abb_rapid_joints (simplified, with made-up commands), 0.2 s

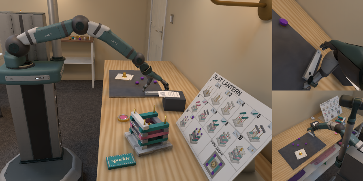R joints -86 64 61 16 0, 103 749 31, 0 2 -100, 8 100 2, 96, tips 15 -26 115, 21 119 116, 4 120 117. Torso joints 615. Base. Camera 1266 352 545, -90 21 -39, 21 98 5
MoveAbsJ [-85.5,64.1,61.4,16.4,-0.1], v10, fine, tool0;
g_MoveTo 96.0;
Set_thumb [15.3,-25.9,115.3];
Set_index [21.5,119.0,116.1];
Set_middle [4.3,120.1,117.2];
Set_torso [615.0];
Set_base [0.0,0.0,0.0];

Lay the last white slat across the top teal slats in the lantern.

MoveAbsJ [-85.5,65.5,61.0,15.3,-0.1], v80, fine, tool0;
Set_thumb [15.7,-25.5,115.0];
Set_index [21.4,118.6,116.2];
Set_middle [4.3,120.2,117.2];
Set_base [0.1,0.0,0.0];
